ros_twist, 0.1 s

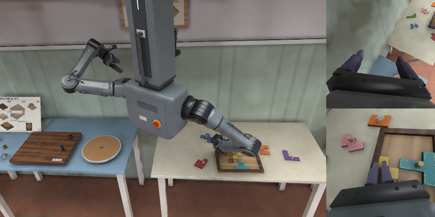R 438 -308 44, 55 -44 -71, -63 -78 0, 12. L 241 522 600, 61 -19 -77, -60 -75 -29, 94. Base. Camera -918 -750 1333, 66 51 -55, 58 -81 -6

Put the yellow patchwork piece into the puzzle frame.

right_twist: {linear: {x: 0.000, y: 0.000, z: 0.000}, angular: {x: 0.00, y: 0.00, z: 0.00}}
right_gripper: {position: 0.023}
left_twist: {linear: {x: 0.000, y: 0.000, z: 0.000}, angular: {x: 0.00, y: 0.00, z: 0.00}}
left_gripper: {position: 0.094}
cmd_vel: {linear: {x: 0.000, y: 0.000}, angular: {z: 0.00}}
